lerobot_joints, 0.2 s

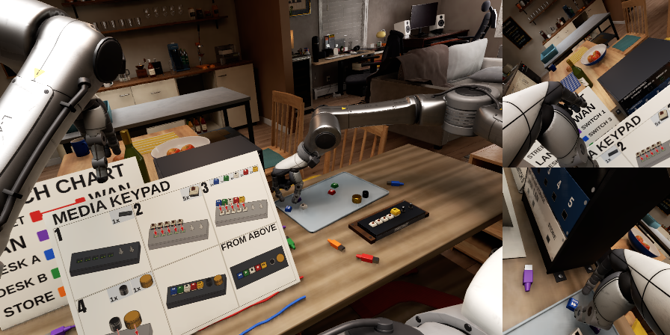R joints 91 38 -78 80 -95 52 -159, 674 54 44, 0 0 -100, 74 68 0, 11, tips 15 31 134, 17 70 136, 7 47 80, -11 43 71. L joints 62 91 -13 111 92 -100 38, 533 453 333, 0 0 -100, -100 0 0, 104, tips 9 10 133, 25 -112 135, 7 -113 135, -11 -113 131. Torso joints 540. Base. Camera -8 359 516, 86 -26 -43, -34 -93 -13
{"right_j1.pos": 90.9, "right_j2.pos": 38.3, "right_j3.pos": -77.8, "right_j4.pos": 79.6, "right_j5.pos": -95.3, "right_j6.pos": 52.3, "right_j7.pos": -158.7, "right_grip.pos": 10, "right_thumb_x.pos": 15.4, "right_thumb_y.pos": 31.3, "right_thumb_z.pos": 134.5, "right_index_x.pos": 16.6, "right_index_y.pos": 69.6, "right_index_z.pos": 135.5, "right_middle_x.pos": 6.6, "right_middle_y.pos": 46.7, "right_middle_z.pos": 80.0, "right_ring_x.pos": -10.7, "right_ring_y.pos": 43.3, "right_ring_z.pos": 71.4, "left_j1.pos": 62.3, "left_j2.pos": 90.7, "left_j3.pos": -12.7, "left_j4.pos": 110.9, "left_j5.pos": 92.3, "left_j6.pos": -100.3, "left_j7.pos": 38.2, "left_grip.pos": 100, "left_thumb_x.pos": 8.8, "left_thumb_y.pos": 9.9, "left_thumb_z.pos": 133.1, "left_index_x.pos": 24.9, "left_index_y.pos": -112.5, "left_index_z.pos": 134.8, "left_middle_x.pos": 6.5, "left_middle_y.pos": -112.6, "left_middle_z.pos": 135.3, "left_ring_x.pos": -11.4, "left_ring_y.pos": -113.2, "left_ring_z.pos": 131.3, "t1.pos": 539.9, "forward.pos": 0.0, "left.pos": 0.0, "turn_left.pos": 0.0}

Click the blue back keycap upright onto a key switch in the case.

{"right_j1.pos": 89.8, "right_j2.pos": 37.6, "right_j3.pos": -78.6, "right_j4.pos": 80.1, "right_j5.pos": -97.1, "right_j6.pos": 51.0, "right_j7.pos": -157.3, "right_grip.pos": 4, "right_thumb_x.pos": 16.4, "right_thumb_y.pos": 37.3, "right_thumb_z.pos": 134.5, "right_index_x.pos": 16.6, "right_index_y.pos": 64.6, "right_index_z.pos": 135.5, "right_middle_x.pos": 6.2, "right_middle_y.pos": 46.9, "right_middle_z.pos": 79.7, "right_ring_x.pos": -10.7, "right_ring_y.pos": 43.3, "right_ring_z.pos": 71.5, "left_j1.pos": 62.3, "left_j2.pos": 90.7, "left_j3.pos": -12.7, "left_j4.pos": 111.0, "left_j5.pos": 92.3, "left_j6.pos": -100.3, "left_j7.pos": 38.2, "left_grip.pos": 100, "left_thumb_x.pos": 8.8, "left_thumb_y.pos": 9.9, "left_thumb_z.pos": 133.1, "left_index_x.pos": 24.9, "left_index_y.pos": -112.5, "left_index_z.pos": 134.8, "left_middle_x.pos": 6.5, "left_middle_y.pos": -112.6, "left_middle_z.pos": 135.3, "left_ring_x.pos": -11.4, "left_ring_y.pos": -113.2, "left_ring_z.pos": 131.3, "t1.pos": 539.9, "forward.pos": -0.1, "left.pos": 0.1, "turn_left.pos": 0.0}
